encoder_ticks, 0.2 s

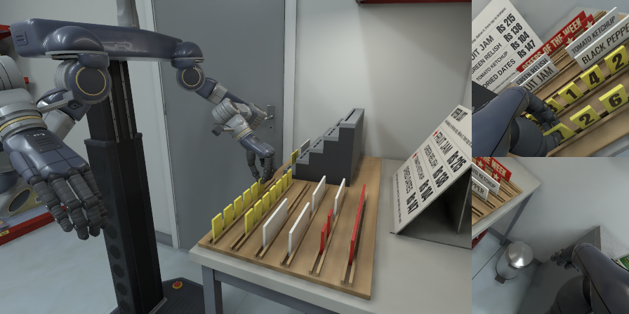R joints 105 45 -52 121 65 -101 -10, 320 -423 175, 0 0 -100, 100 0 0, 96, tips 15 -12 123, 21 106 124, 4 106 125, -13 107 122, -28 104 102. L joints 43 55 -101 121 15 -89 75, 421 85 68, 7 0 -100, -100 1 -7, 2, tips 15 -37 124, 23 -54 126, 6 -55 125, -10 -41 64, -21 -39 58. Torso joints 615. Base. Camera 729 -638 378, -46 84 -29, 88 47 -3
3240,2560,1453,3427,2787,896,1931,96,15,-12,123,21,106,124,4,106,125,-13,107,122,-28,104,102,2536,2676,899,3424,2213,1034,2902,2,15,-37,124,23,-54,126,6,-55,125,-10,-41,64,-21,-39,58,615,0,0,2048

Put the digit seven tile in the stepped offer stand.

3241,2559,1452,3427,2787,896,1930,96,15,-12,123,21,106,124,4,106,125,-13,107,122,-28,104,102,2516,2707,953,3448,2264,995,2894,0,16,-47,121,22,-48,124,6,-50,123,-10,-41,61,-20,-40,55,616,0,0,2048
